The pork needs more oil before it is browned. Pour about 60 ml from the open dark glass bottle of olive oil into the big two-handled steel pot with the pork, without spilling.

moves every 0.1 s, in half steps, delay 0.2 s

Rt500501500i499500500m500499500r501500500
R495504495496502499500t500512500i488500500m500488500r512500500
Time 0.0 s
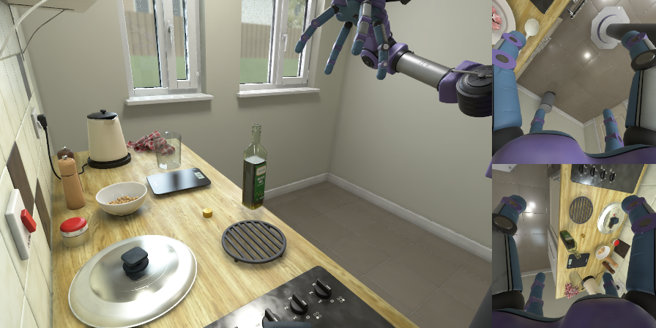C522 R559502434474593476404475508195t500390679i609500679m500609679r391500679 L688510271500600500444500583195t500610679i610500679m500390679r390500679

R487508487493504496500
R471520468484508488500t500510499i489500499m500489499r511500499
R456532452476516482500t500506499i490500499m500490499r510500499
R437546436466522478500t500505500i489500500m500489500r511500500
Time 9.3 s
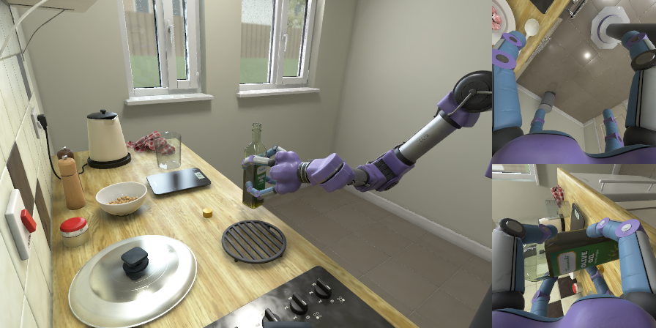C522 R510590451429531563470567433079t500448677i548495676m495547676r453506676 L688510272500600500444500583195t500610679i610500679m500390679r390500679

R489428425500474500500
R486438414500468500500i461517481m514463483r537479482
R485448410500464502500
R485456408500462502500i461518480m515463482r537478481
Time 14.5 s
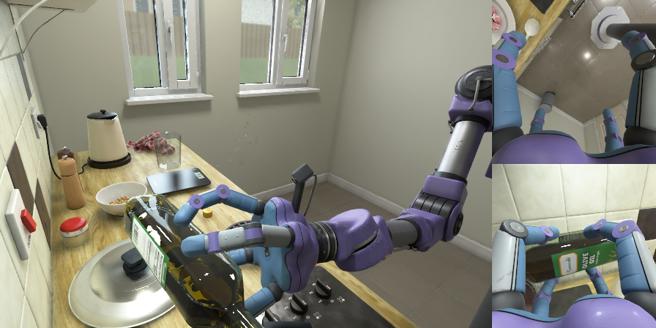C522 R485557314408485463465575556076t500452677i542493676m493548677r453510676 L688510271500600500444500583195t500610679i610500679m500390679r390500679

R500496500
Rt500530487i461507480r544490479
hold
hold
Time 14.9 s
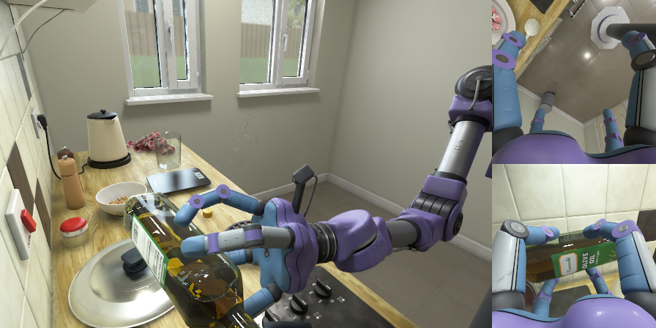C522 R485557314408484463464574556075t500453677i542493676m493548677r453510676 L688510271500600500444500583195t500610679i610500679m500390679r390500679

hold
hold
hold
R500496500495500497500
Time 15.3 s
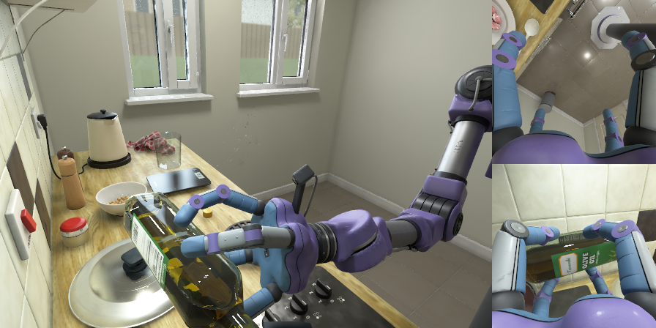C522 R485557314408484463464574556075t500453677i542492676m493548677r453511676 L688510271500600500444500583195t500610679i610500679m500390679r390500679

R500496500490500491500
R502496500484500488500
R502496500481500483500
R500496500476500480500
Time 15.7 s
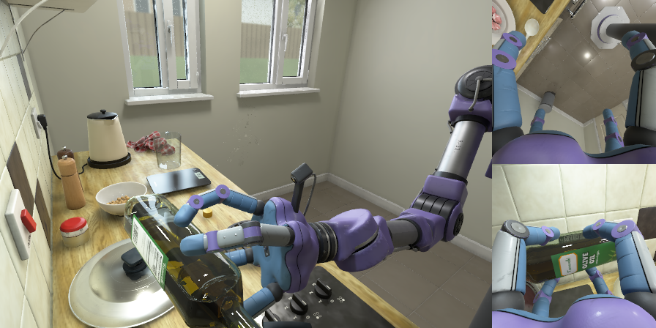C522 R485557314408485464466576555075t500454677i542492676m493548677r453511676 L688510271500600500444500583195t500610679i610500679m500390679r390500679

R500494500471500476500
R500496500469500476500m507455478
R502494500469500476500
R502494500471500475500
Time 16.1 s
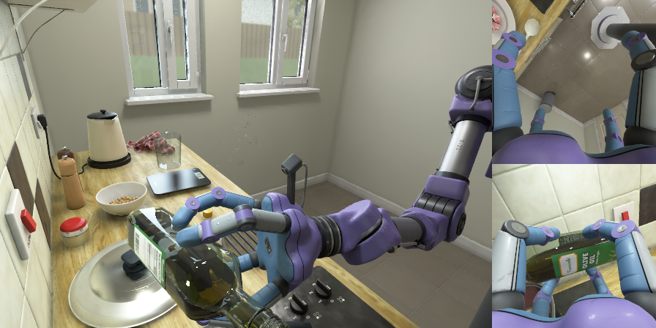C522 R485557314407492465477588542075t500454677i541492676m493548677r453511676 L688510271500600500444500583195t500610679i610500679m500390679r390500679

R501494502471500475500
R502494507471500476500
R503498515471500476500
R505496522471500476500
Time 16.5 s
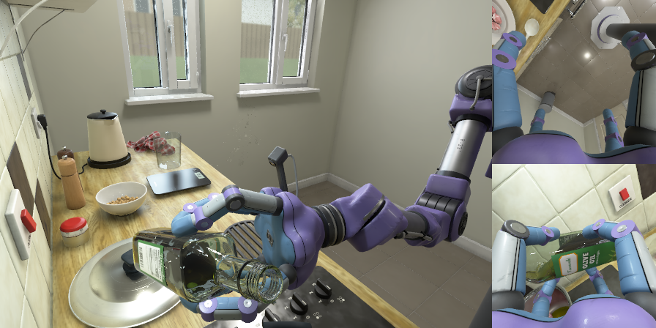C522 R485557314406503466497598518074t500454677i541492676m493548677r453511676 L688510271500600500444500583195t500610679i610500679m500390679r390500679

R506496528471500475500
R505494532471500475500
R504494534471500475500
R506496534469500476500
